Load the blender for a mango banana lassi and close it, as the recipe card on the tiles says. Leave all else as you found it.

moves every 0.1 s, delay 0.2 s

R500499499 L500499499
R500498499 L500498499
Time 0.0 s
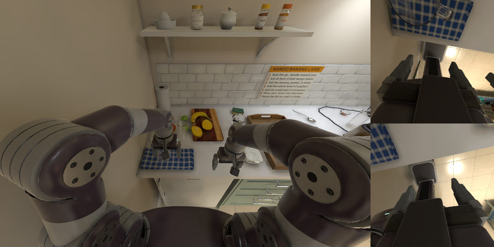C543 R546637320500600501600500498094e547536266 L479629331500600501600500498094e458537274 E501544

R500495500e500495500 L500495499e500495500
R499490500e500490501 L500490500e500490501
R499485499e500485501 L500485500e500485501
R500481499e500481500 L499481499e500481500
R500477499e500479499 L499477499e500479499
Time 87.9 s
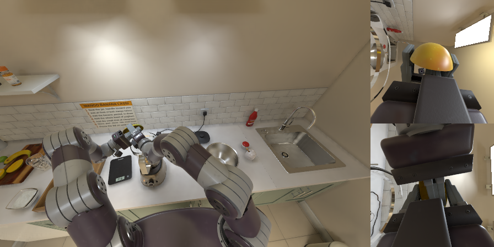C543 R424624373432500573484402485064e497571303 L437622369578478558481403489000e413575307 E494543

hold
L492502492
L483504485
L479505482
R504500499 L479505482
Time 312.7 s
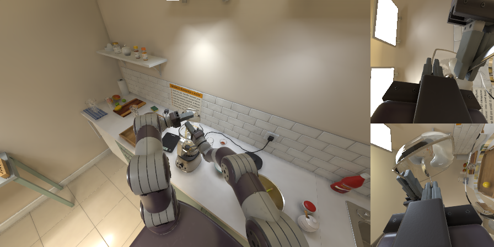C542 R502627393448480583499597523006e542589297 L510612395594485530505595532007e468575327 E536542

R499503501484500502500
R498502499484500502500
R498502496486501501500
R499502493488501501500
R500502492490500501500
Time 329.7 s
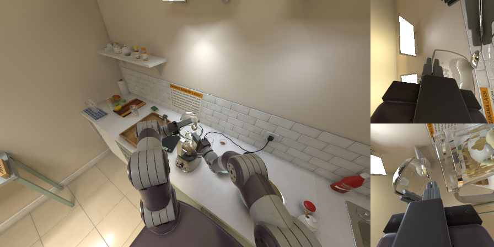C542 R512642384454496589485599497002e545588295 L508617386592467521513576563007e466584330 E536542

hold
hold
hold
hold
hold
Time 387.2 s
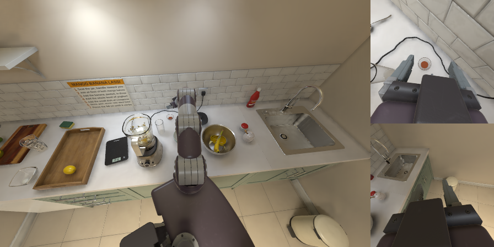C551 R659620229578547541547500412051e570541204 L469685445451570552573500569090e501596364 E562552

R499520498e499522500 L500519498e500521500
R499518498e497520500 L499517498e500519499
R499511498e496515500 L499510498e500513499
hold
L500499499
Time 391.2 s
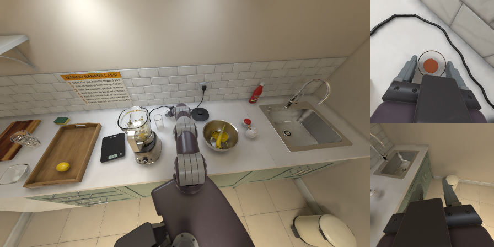C551 R660620229578547541547500412051e569541204 L460712447450569552572500569074e496627365 E562552

hold
hold
hold
L501498499500500500495
hold
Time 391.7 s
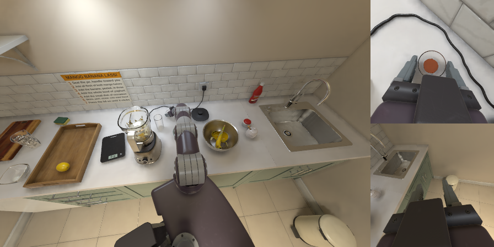C551 R660620229578547541547500412051e569541204 L460712447450569552572500569074e496627365 E562552

L500499498500500500495
hold
L499499498500500500495
hold
hold
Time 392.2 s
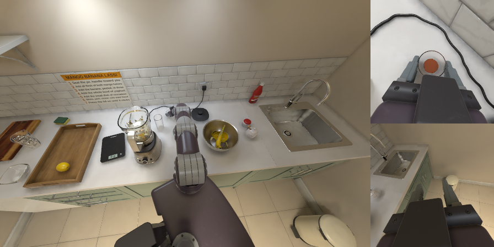C551 R659620229578547541547500412051e569541204 L460712447450569552572500569066e496627365 E562552

L500499499
hold
hold
L500494499
L500488498
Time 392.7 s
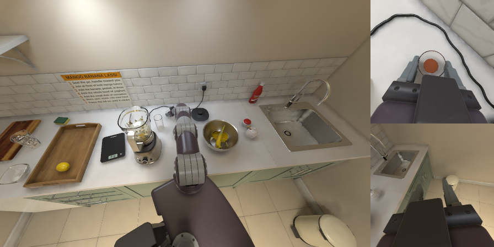C551 R659620229578547541547500412051e569541204 L460712447450569552572500569066e496627365 E562552

L500477499
L500469498
L499464497
L499462497
L499456495500497500500
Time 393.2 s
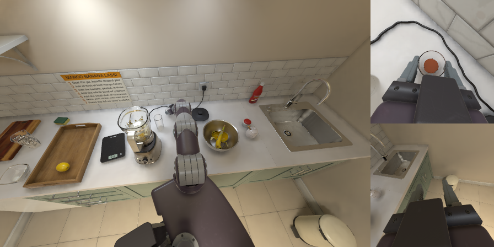C551 R660620229578547541547500412051e569541203 L460704447450569552573500569066e496617365 E562552

L498450491500494499500
L496449484500492499500
L495451477500491500500
L495453472499491500500
L494455468499490500500
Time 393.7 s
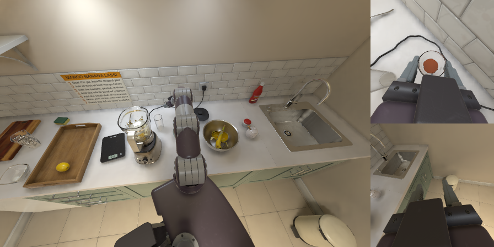C551 R660620229578547541547500412051e569541203 L460680444448569549568499574066e497593363 E562552

L493457465499490500500
L493459464499491500500
L493459463499491500500
L492460462499491501500
L492461462499492500500
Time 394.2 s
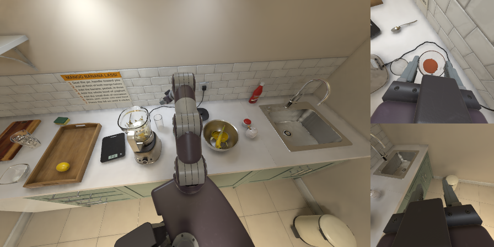C551 R660620229578547541547500412051e569541204 L457656427441570540555499583066e498569353 E562552

L491461462500492500500
L491462461500492500500
L490462461499492500500
L489463460499492500500
L487465459499492500500
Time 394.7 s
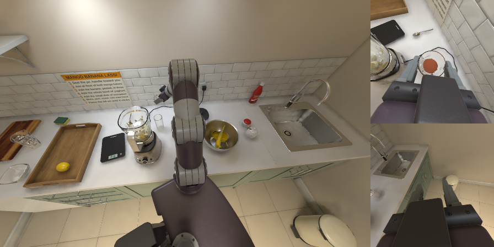C551 R659620229578547541547500412051e569541204 L453635407435569532543499590066e498550336 E562552

L484467458499491500500
L482469457499491500500
L480474456499491500500
L478479455500490500500
L476486458500488500500
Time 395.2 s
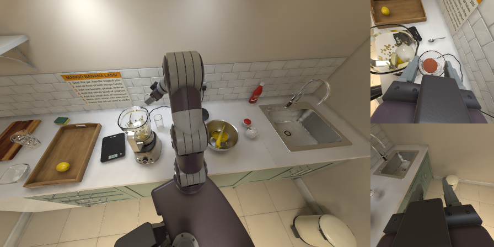C551 R659620229578547541547500412051e569541204 L446617386432570522530499595066e498538317 E562552

L478492465499487500500
L486496480499491501500
L495499493
hold
hold
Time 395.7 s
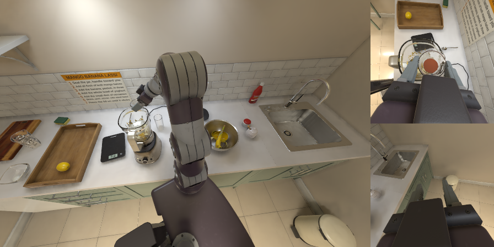C551 R660619229578547541547500412051e569541204 L435611367429570508511499599066e498535306 E562552

hold
hold
hold
L499497501504495495500
L498496503508490491500
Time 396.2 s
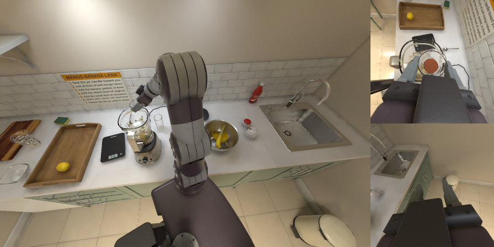C551 R659620229578547541547500412051e569541204 L435611366429569508511500599066e497535306 E562552

L497497503510488491500
L497496502510487492500
L496496502510487492500
L496497502510487493500
L496497501510486494500
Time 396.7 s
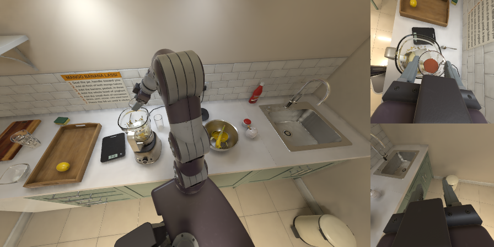C551 R659620229578547541547500412051e569541204 L434610368438578506490484598066e495535307 E562552

L496497501510486494500
L495498501510485495500
L495498500509485496500
L495498500509485497500
L495497500510485497500
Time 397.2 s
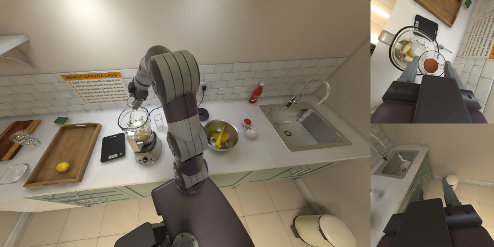C551 R659620229578547541547500412051e569541204 L432609369445583506464470588066e494536308 E562552

L495498499510485497500
L495498499510485499500
L495498498509484499500
L495498498509484499500
L495499498510485500500
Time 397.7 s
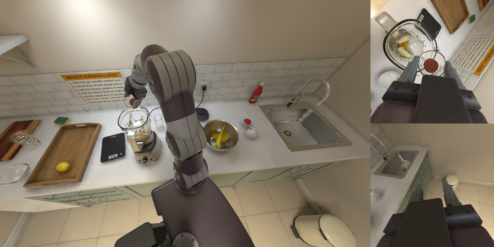C551 R659619229578547541547500412051e569541204 L429608369447585506439458567066e492536309 E562552

L496499497510485501500
L496498496510485502500
L496498496510485502500
L496499496510485502500
L497499496511485503500
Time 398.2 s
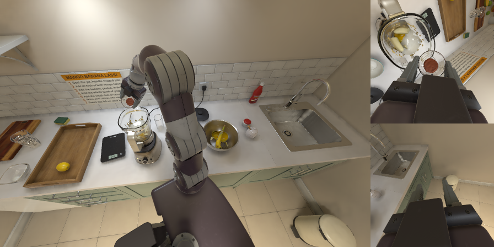C551 R659619229578547541547500412051e569541204 L426608368445583505423447537066e492536309 E562552

L497499496511486504500
L498499496511487505500
L499500495511487506500
L499500495511487506500
L499500495511487507500
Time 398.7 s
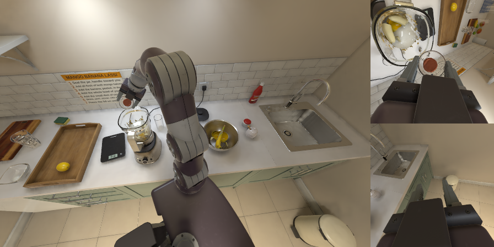C551 R659619229578547541547500412051e569541204 L424608366438578506422438503066e493536308 E562552

L500500495512488508500
L500501495512489509500
L501501494512490509500
L502502494512490510500
L501501495511491511500
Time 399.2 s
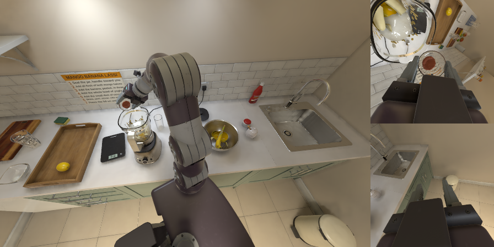C551 R659620229578547541547500412051e569541204 L423609364426567506435430472066e494536307 E562552

L502501495511492512500
L502501495512493512500
L503500496512493513500
L503499496511494514500
L503499496511495514500
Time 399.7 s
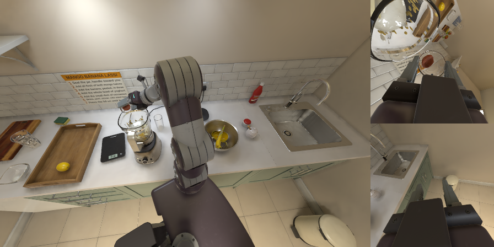C551 R659620229578547541547500412051e569541204 L424610361411545506459427445066e496539309 E562552

L503499496511496514500
L503499495511496515500
L504499496511497515500
L504500496511498515500
L503500496510498514500
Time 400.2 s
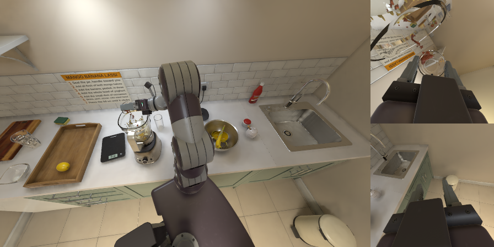C551 R659620229578547541547500412051e569541204 L426609359402517505484433427065e496545317 E562552

L502499497506499509500
hold
L500499499
hold
hold
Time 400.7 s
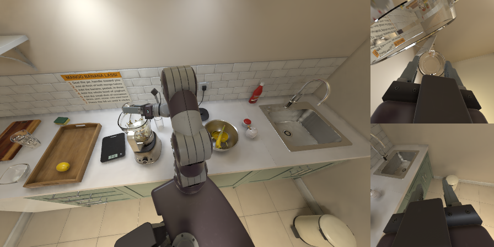C551 R659620229578547541547500412051e569541204 L427609359400500505496440420065e495549322 E562552

hold
hold
hold
hold
hold
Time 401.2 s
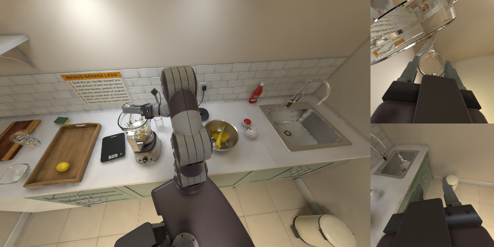C551 R659620229578547541547500412051e569541204 L427609359400500505496440420065e495549322 E562552

hold
hold
hold
hold
hold
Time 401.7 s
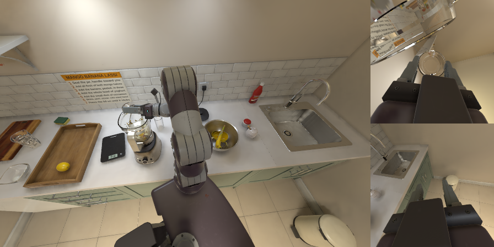C551 R659620229578547541547500412051e569541204 L427609359400500505496440420065e495549322 E562552

hold
hold
hold
hold
hold
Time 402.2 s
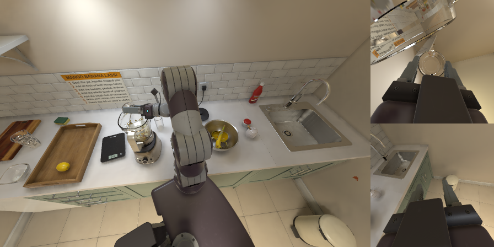C551 R659620229578547541547500412051e569541204 L427609359400500505496440420065e495549322 E562552

hold
hold
hold
hold
hold
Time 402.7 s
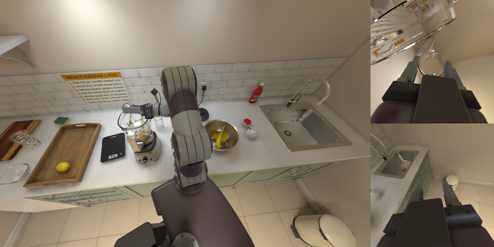C551 R659620229578547541547500412051e569541204 L427609359400500505496440420065e495549322 E562552

hold
hold
hold
hold
hold
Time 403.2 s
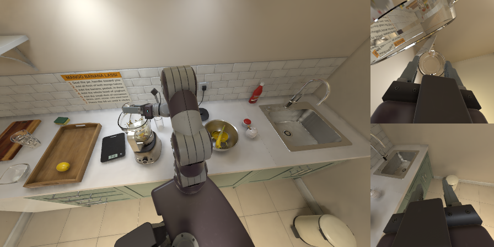C551 R659620229578547541547500412051e569541204 L427609359400500505496440420065e495549322 E562552

hold
hold
hold
hold
hold
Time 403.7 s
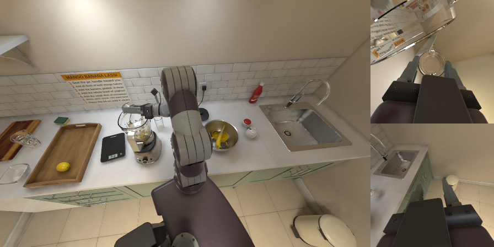C551 R659620229578547541547500412051e569541204 L427609359400500505496440420065e495549322 E562552

hold
hold
hold
hold
hold
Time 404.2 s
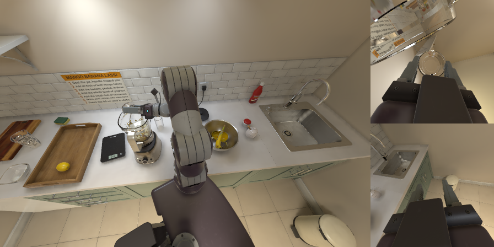C551 R659620229578547541547500412051e569541204 L427609359400500505496440420065e495549322 E562552

L498496500496500493500
L497492502491501487500
L497491502489502485500
L497491501489503486500
L497491501488505492500
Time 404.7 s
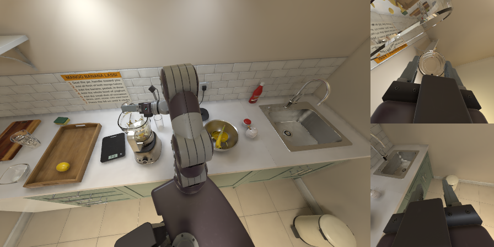C551 R659620229578547541547500412051e569541204 L426608359401510505490435424065e496546318 E562552

L497493502485507499500
L499494506484508503500
L502495513485509503500
L504498519485510502500
L506500522485510503500
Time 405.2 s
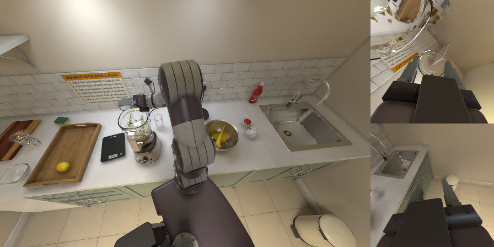C551 R659620229578547541547500412051e569541204 L425604361403523509475420445065e497541311 E562552

L508502525486510503500
L509504527486511502500
L509506529485511502500
L509509529485511503500
L510511530486511503500
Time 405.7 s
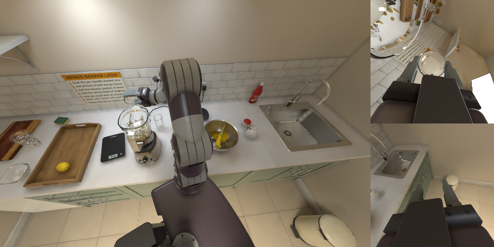C551 R659620229578547541547500412051e569541204 L428605374405524520472407475065e497542316 E562552

L511513530486510502500
L512515530485510502500
L512517529485511503500
L511519528486511503500
L511520527486511502500
